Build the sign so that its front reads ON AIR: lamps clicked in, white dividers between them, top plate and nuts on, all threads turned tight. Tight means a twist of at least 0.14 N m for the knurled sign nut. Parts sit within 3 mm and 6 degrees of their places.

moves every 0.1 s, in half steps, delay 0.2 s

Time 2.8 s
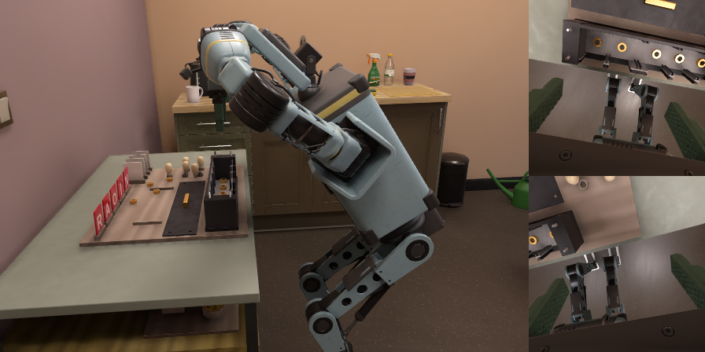C520 R465566633500600500494500600110e507529696 L469567538500600500495500600110e497540471

hold
R500494500e513484496 L500494500e490508501
R502480500e530454488 L502480500e473516504
R502462498e541430482 L502462500500500502500e466510509
R502450500500500502500e539424479 L502450500e474496512
R502446500e533430480 L500448500e488476510
R500450500e525438483 L500452500e499462506
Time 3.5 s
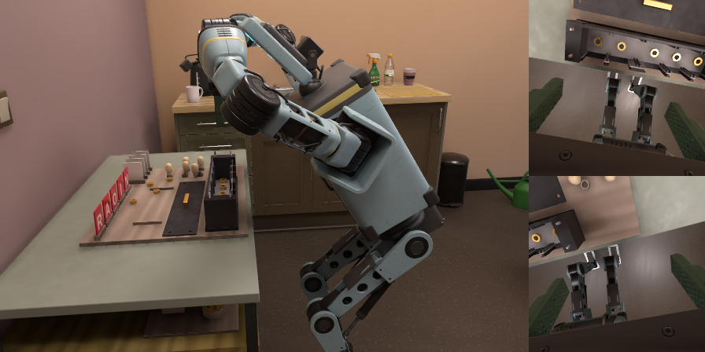C520 R465559633500600500495500600110e514517692 L470559538499600500495500600110e492541473

R498460500e518444484 L500460500e506460503
R498472500e512450488 L498472500e504466499
R498488502500500498500e507462493 L496488499500500498500e503478496
Re503482496
L498504500
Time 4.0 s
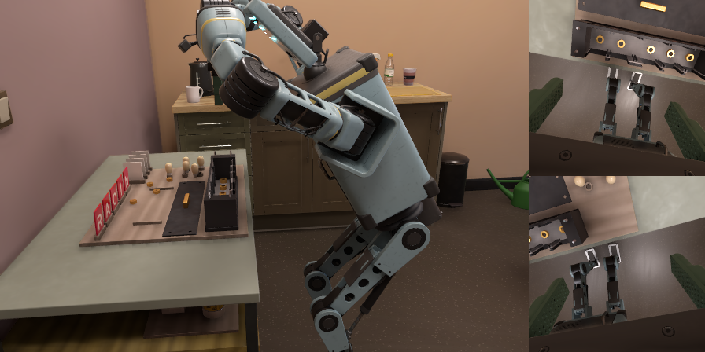C520 R465549633500600500494500600110e519502688 L470550538500600500495500600110e492532473

hold
hold
hold
B500502504
B499506512
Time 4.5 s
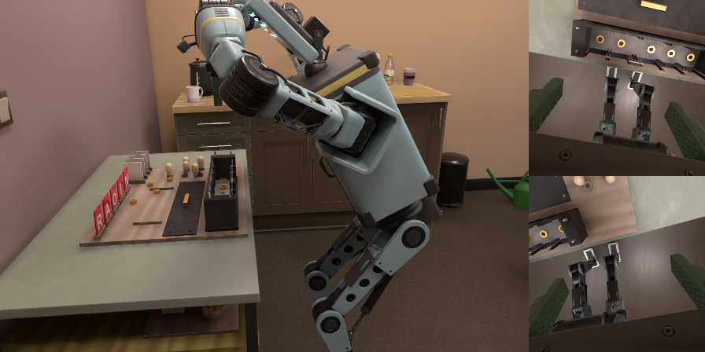C520 R465549633500600500495500600110e519502688 L469550538500600500495500600110e492532473

B498511522
R501498494 B498515531
B497520540
B496524548
B496527556
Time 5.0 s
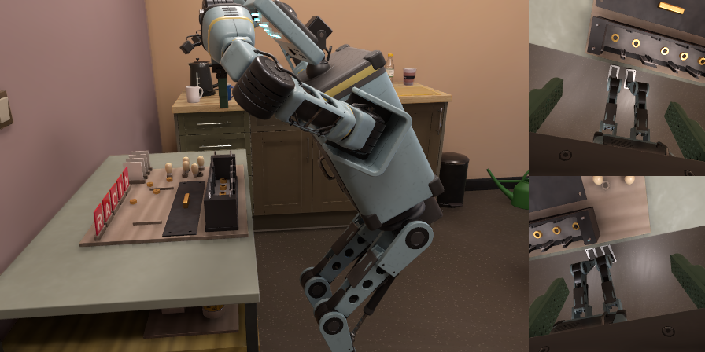C520 R462549617500600500485500599110e510502677 L475550522500600500486500599110e504532460

B495530562
B494533567
B493535571
B493536574
B493536574
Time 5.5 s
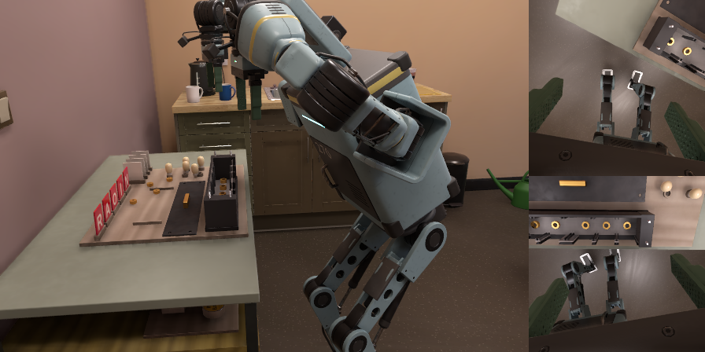C520 R461550574501600500462500593110e494502644 L497550486500600500463500593110e540532432

B493537576
B494536574
B494535572
B494533567
B494531563
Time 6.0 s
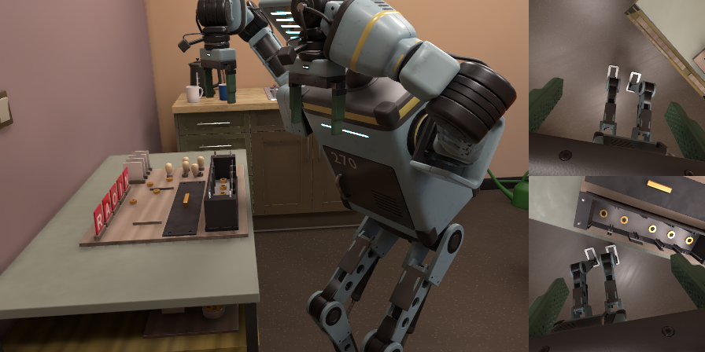C520 R474549526500600501438500578110e486502602 L532550451500600500438500579110e588532411

B495527556
B496524549
B497520541
B498516532
B498511523
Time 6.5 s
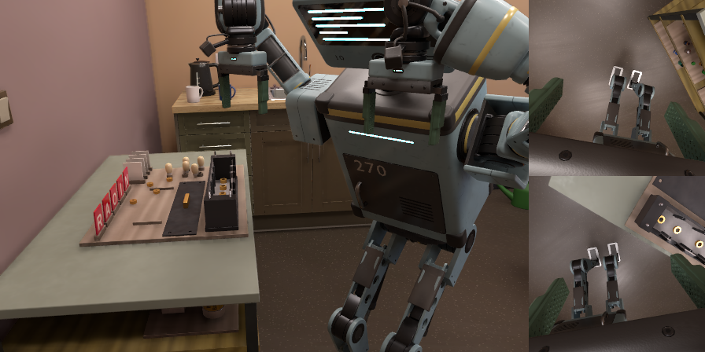C520 R491549494500600501423500564110e487502571 L564550432500600500424499565110e626532405

B499506513
hold
hold
hold
hold
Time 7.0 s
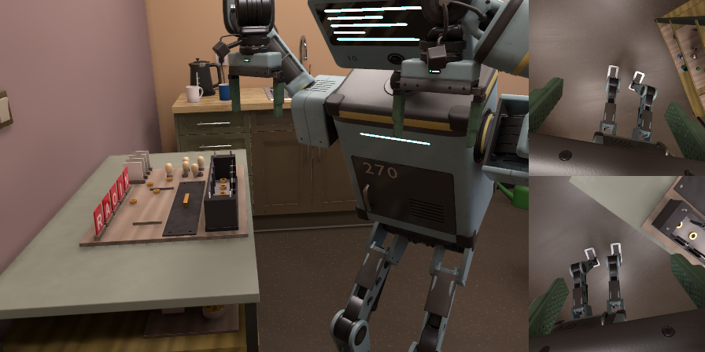C520 R495549488500600500421500561110e488502565 L571550430500600500421500561110e635532405

hold
R486508502500496500460e482516501
R465520507500492500460e461534505
R438534511500488500460e442554508
R421542513500486502460e444558512
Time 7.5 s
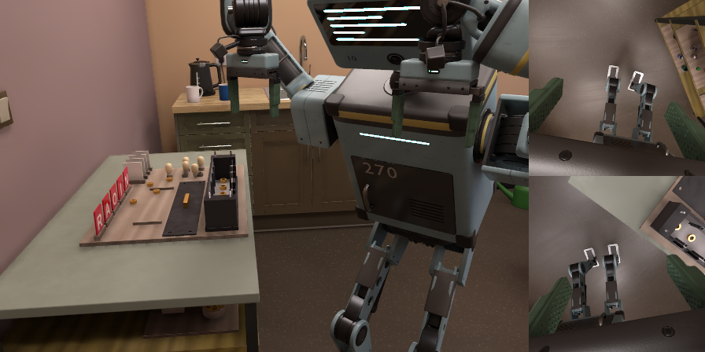C520 R492551489500600500419500558087e484505565 L571550430500600500421500561110e635532405

R411548516502484502460
R409550515502482502466
R407550517500480500500
R407552517500480500500
R405552517500482502500
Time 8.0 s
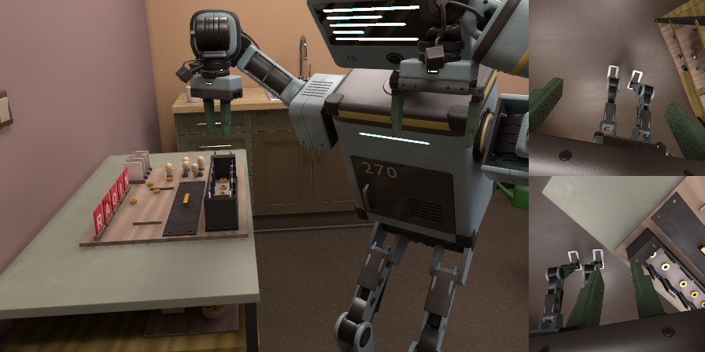C520 R468564493500600501410499545025e473519569 L571550430500600500421500561110e635532405

R407552515499482504500
R407550515500482502500
R407550517502480502500
R407550517502480502500
R405550517500482502500
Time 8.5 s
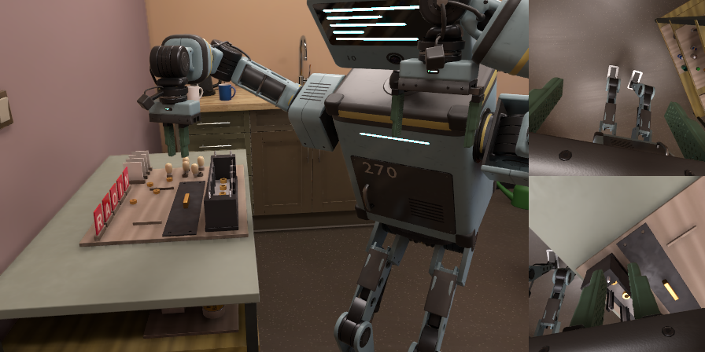C520 R443578497499600501404499528025e467529570 L571550430500600500421500561110e635532405

R405550517500482502500
R407550515500480502500
R407550515500480502500
R407550515499482504500
R407550515501482504500
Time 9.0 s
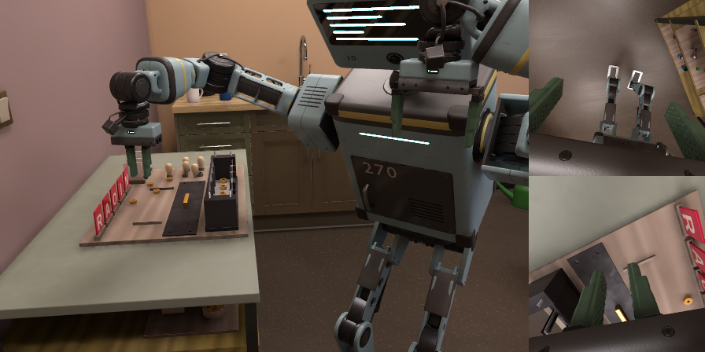C520 R417592501498600500401498510025e463537565 L571550430500600500421500561110e635532405

R409546513502482502500
R420542511500484502500
R432534509500486502500
R445530506500488502500
R465532503500492502500
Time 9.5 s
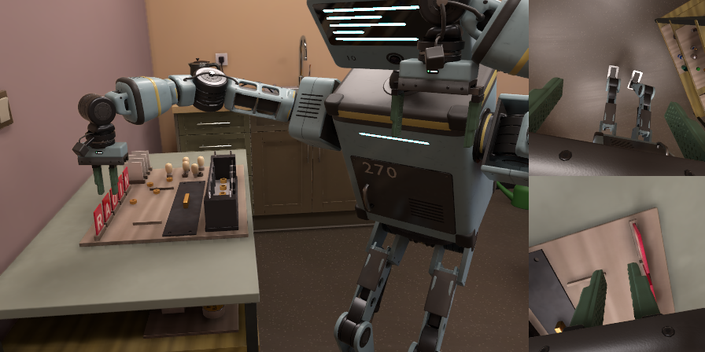C520 R394604505497600500400497495025e460548549 L571550430500600500421500561110e635532405

R482530499
R492516499
hold
hold
hold
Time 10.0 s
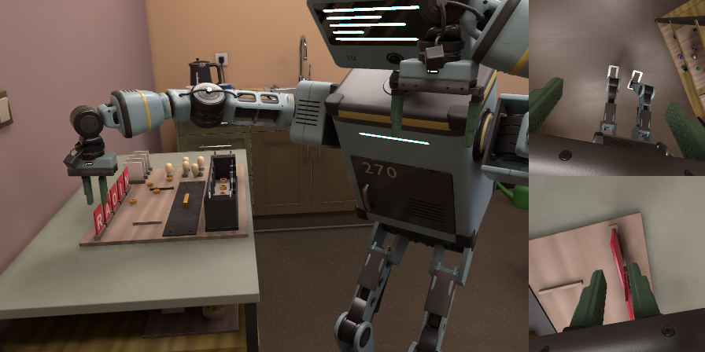C520 R389610506496600500400496491025e459554542 L571550430500600500421500561110e635532405

R496510497
R495520495
R497530495
R498532500
R498530500
R498522500
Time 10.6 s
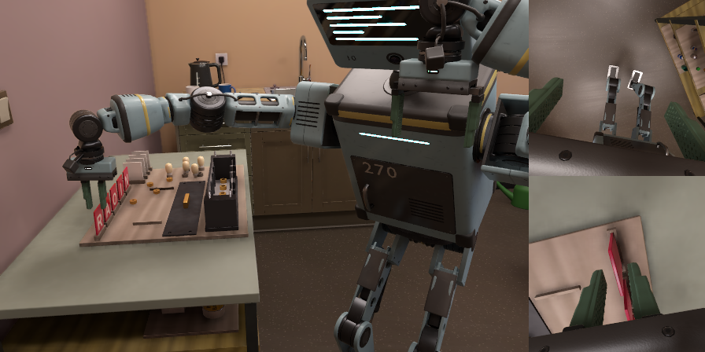C520 R388615505496600500400496491025e459558539 L571550429500600500421500561110e635532405

R500514500
hold
hold
R500498500500500500476
hold
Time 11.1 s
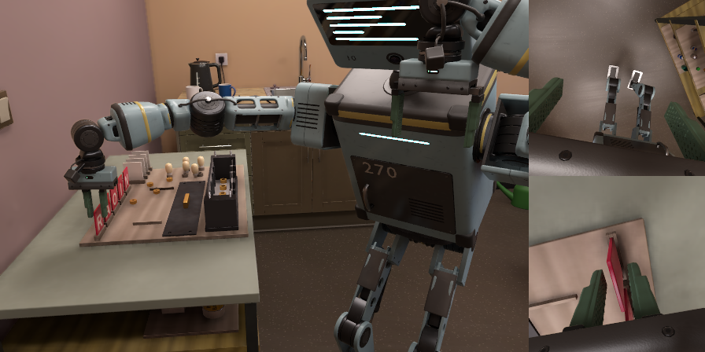C520 R388619505496600500400496491025e459560539 L571550430500600500421500561110e635532405

hold
R500500500
hold
hold
hold
hold
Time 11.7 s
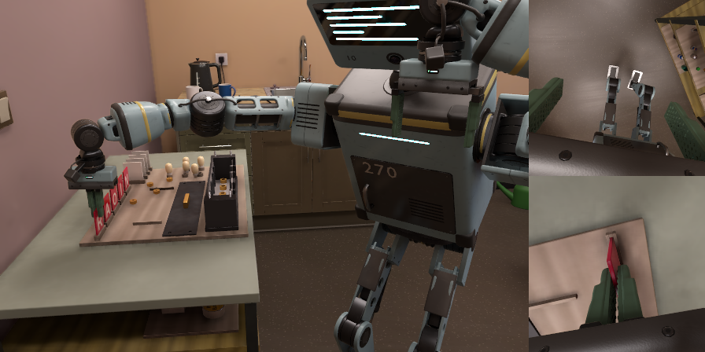C520 R388618505496600500400496491003e459560539 L571550430500600500421500561110e635532405

R500498500
R500482500
R502466502
R512456512
R525458524
R532460533
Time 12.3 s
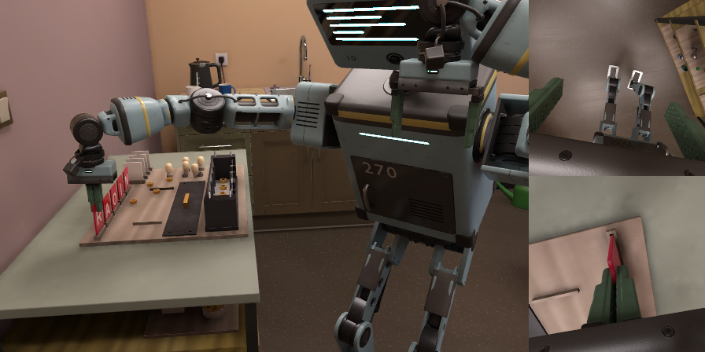C520 R389612506496600500400496491003e459555543 L571550429500600500421500561110e635532405

R542470544498500498500
R553478556
R563482566
R571480571
R573480573501498496500e524528615
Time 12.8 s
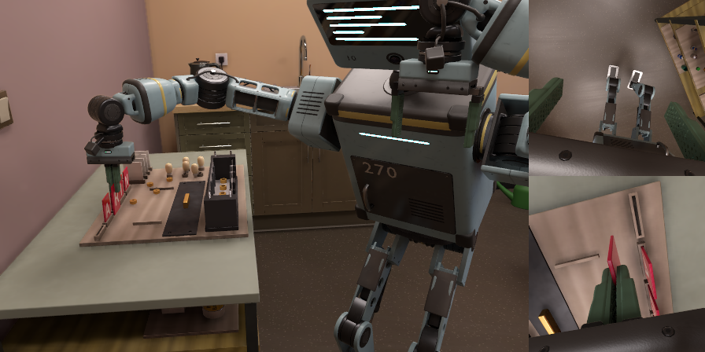C520 R401604520496600499400496492003e461546572 L571550429500600500421500561110e635532405

R573480573e526550605
R572478575
R572478575
R572478575
R570478575
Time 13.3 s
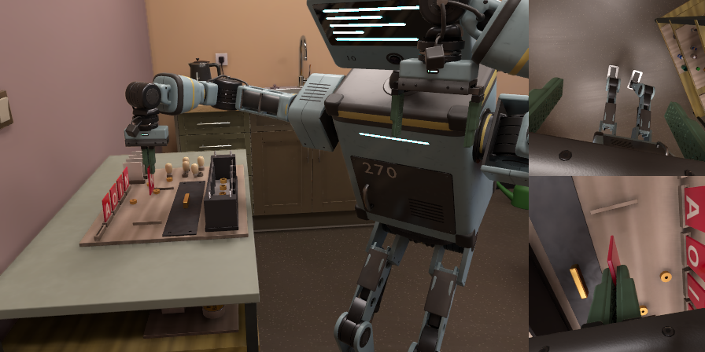C520 R421598540497600499400497491003e469560600 L571550430500600500421500561110e635532405

R558482563503500496500e529564538
R538488544e522518529
R524492530e518490527
R519494523e515492520
R517494521500500498500e515494520
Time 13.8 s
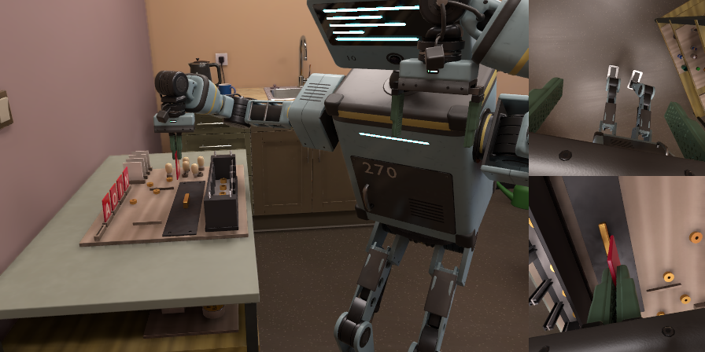C520 R434594554498600500400498491003e476573611 L571550430500600500421500561110e635532405

R519492521e517490523
R519492521e517492521
R526492528e523496525
R544490547e544494545 Le500500500
R561490567e566490560 Le500500500
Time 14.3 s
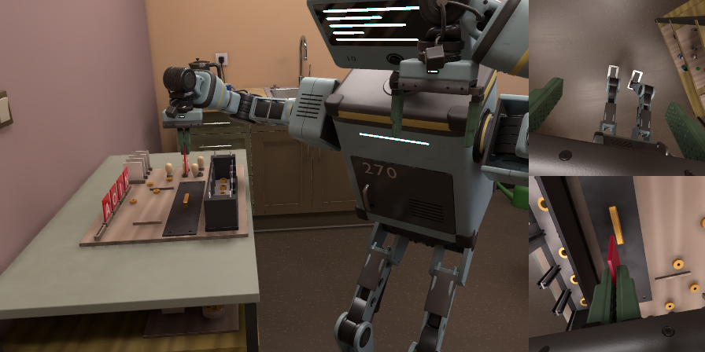C520 R440592560498600500400498490003e481571617 L571550430500600500421500561110e635532405

R570490577500500498500e580494562
R574492579e589496559
R574498577e597500556
R572500575e599498546
R565500570501500496500e592502537
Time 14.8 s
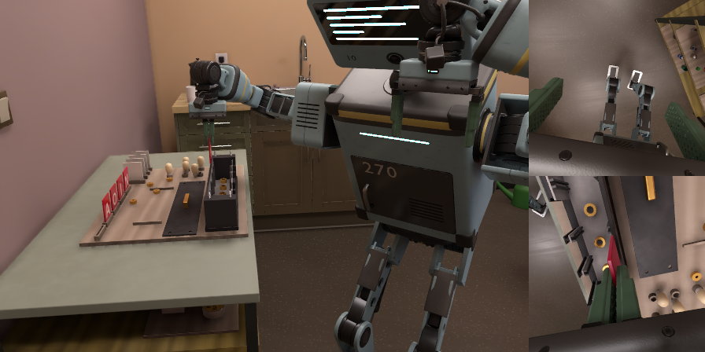C520 R458591580499600500400499490003e504570633 L571550430500600500421500561110e635532405

R554504558e581504528
R533516535e560504519
R516522516e537496509
R505516505e520492505
hold
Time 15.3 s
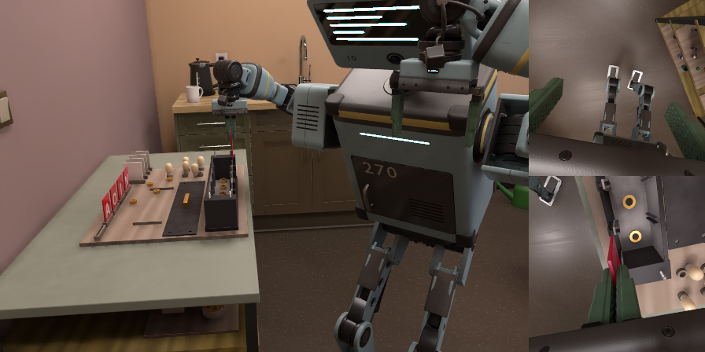C520 R470593593500600500400500490003e523570640 L571550430500600500421500561110e635532405

hold
hold
R496502501
R494506501500500502500
R496512499
R498518500
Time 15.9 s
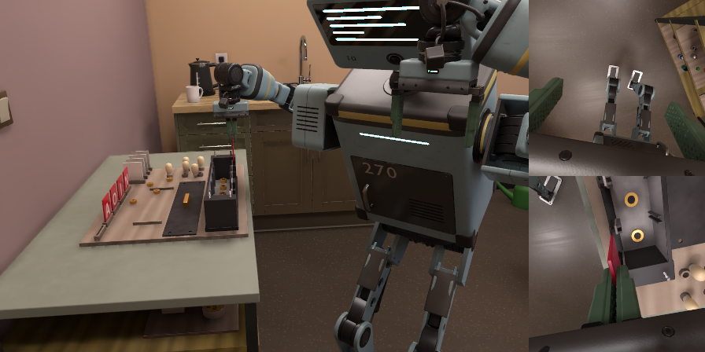C520 R470594593500600500400500490003e524570640 L571550430500600500421500561110e635532405

R500520500
R500522500
R500528500
R500538500
R500546500
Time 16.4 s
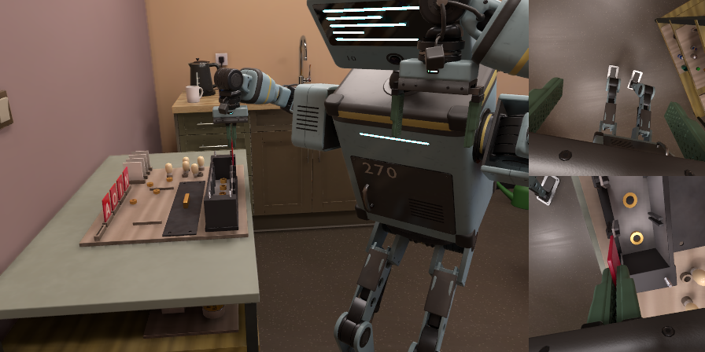C520 R469600593500600500400500490003e525572640 L571550430500600500421500561110e635532405

R498548500
R498546500
R500540500
R500532500
R498522500
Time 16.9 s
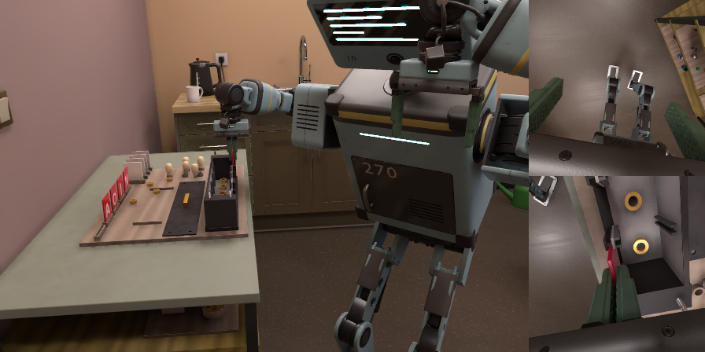C520 R469612593500600500400500491003e529575640 L571550430500600500421500561110e635532405

R498510500
hold
hold
R500504500498500500510
R500504500498500500509
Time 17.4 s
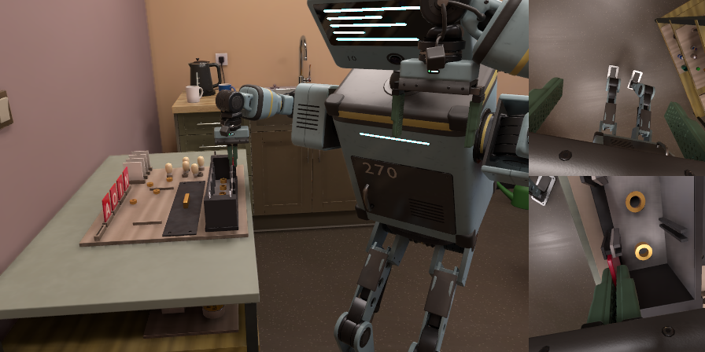C520 R469615593500600500400500491003e529575640 L571550429500600500421500561110e635532405

hold
hold
R500496500
R500480500
R498464500
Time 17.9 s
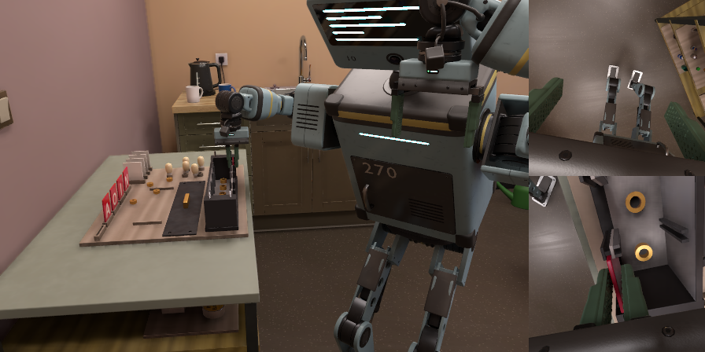C520 R469616593500600500400500491012e529576640 L571550430500600500421500561110e635532405

R489446490
R475438478500500500512
R451458461e424474483
R429484444e407474475
R418500434500500502500e400482464
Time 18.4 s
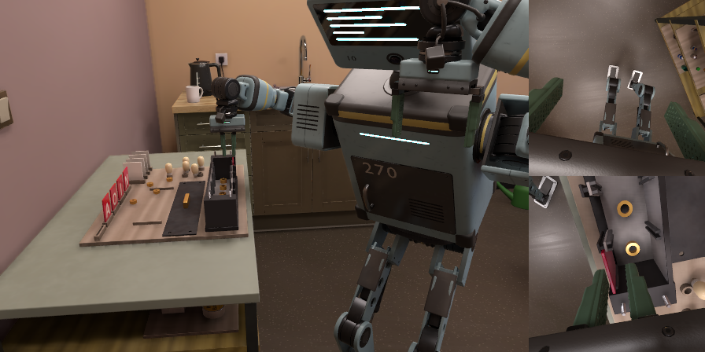C520 R464603588500600499400500491024e518571638 L571550430500600500421500561110e635532405

R417502432e399504455
R419502432e402508448
R418502434500500502500
R418506434
R418504434
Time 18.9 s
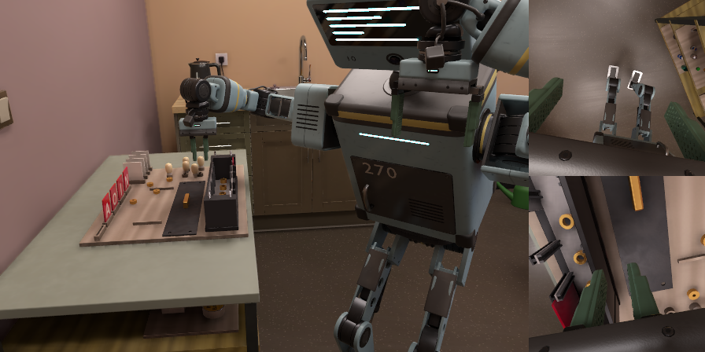C520 R442603570499600499400499491024e492570626 L571550430500600500421500561110e635532405

R418504434499500504500
R418506434
R418506434
R418506434
R416506434
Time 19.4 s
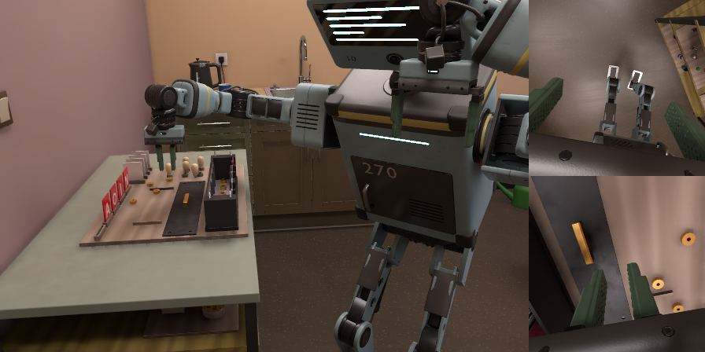C520 R420605552499600499400498491024e473566607 L571550430500600500421500561110e635532405

R416506434499500504500e454474411 Le500500500
R416504436
R418502438
R429506444
R438504451499500504500
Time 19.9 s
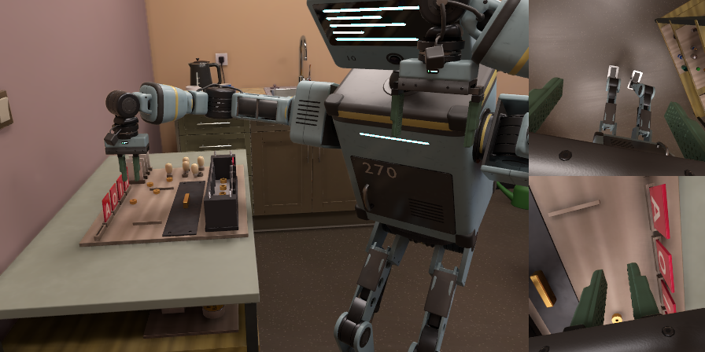C520 R398606534498600499400497491024e460560581 L571550430500600500421500561110e635532405

R451510463
R469520477
R483522492
hold
hold
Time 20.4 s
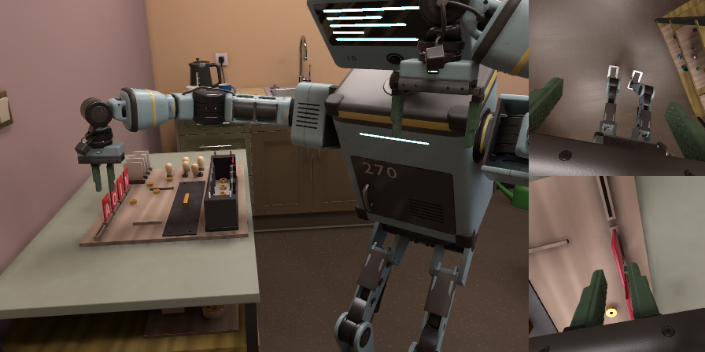C520 R387609524496600498400496491024e457559561 L571550429500600500421500561110e635532405

hold
hold
R500510500
R500522500502500500500
R500532500
R500534498
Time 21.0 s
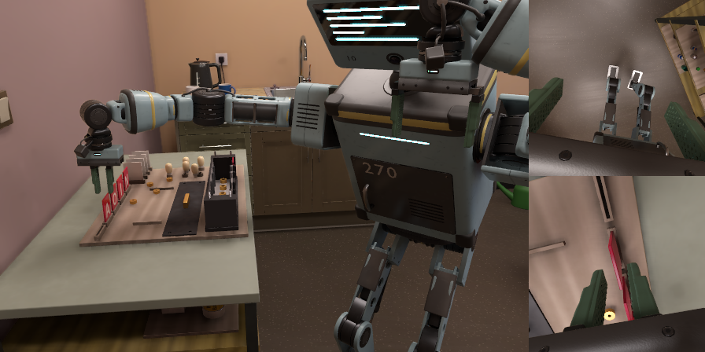C520 R386611525496600498400496491024e457560561 L571550430500600500421500561110e635532405

R498530500
R498522502
R500512500
hold
hold
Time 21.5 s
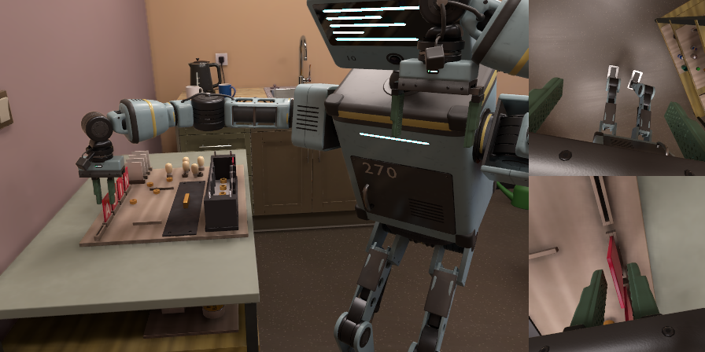C520 R386618525496600499400496491024e457563561 L571550430500600500421500561110e635532405

R500500500500500500476
hold
hold
hold
R500496500
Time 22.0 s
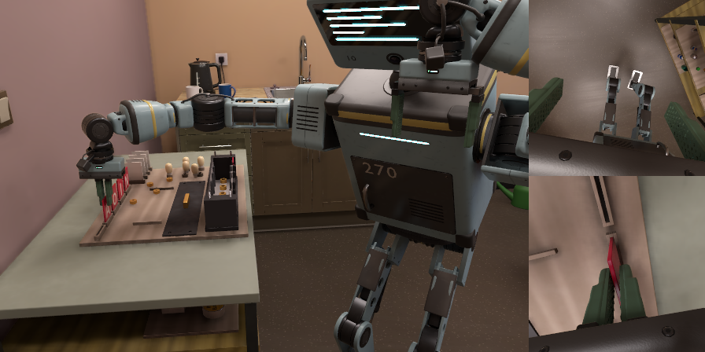C520 R386619524496600499400496491003e457563561 L571550430500600500421500561110e635532405

R500484500
R504466501
R521448507
R540442518500500498500
R559452526
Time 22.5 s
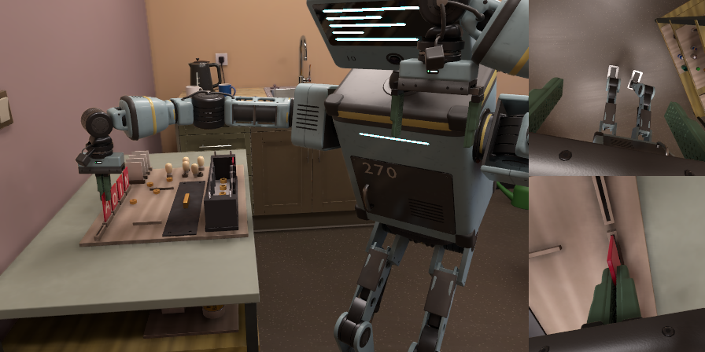C520 R388612525496600499401496491003e457560565 L571550429500600500421500561110e635532405

R572468532
R582476536
R589476539
R593474539501500496500
R591474539
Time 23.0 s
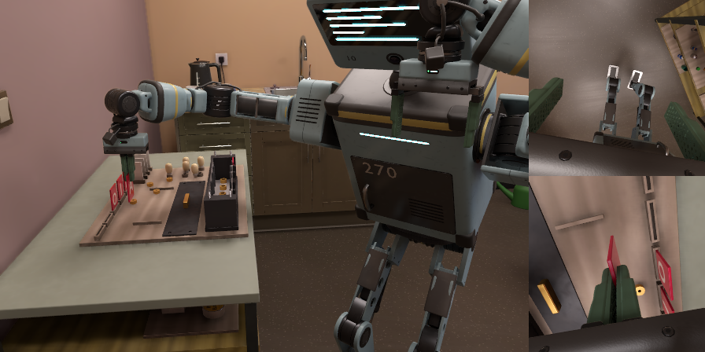C520 R408602534495600499401495491003e463560590 L571550430500600500421500561110e635532405

R591474539
R591474539499500496500
R593472539
R593472539501500496500
R593478539e534524545
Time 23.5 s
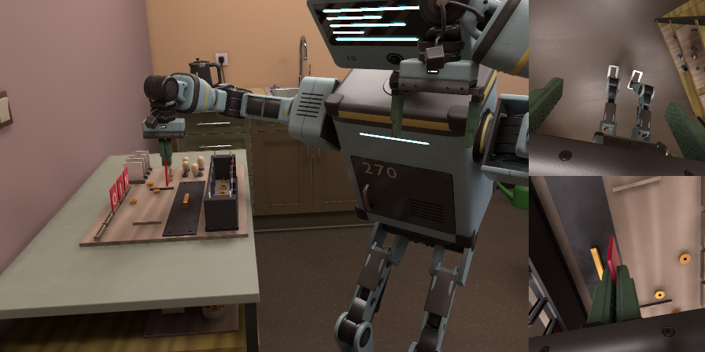C520 R432595545497600499400497491003e473567607 L571550430500600500421500561110e635532405

R591482539e540516548
R593488541501500496500e545506551
R595496542e553500554
R591504539501500496500e557498553 Le500500502
R584510536e556504544
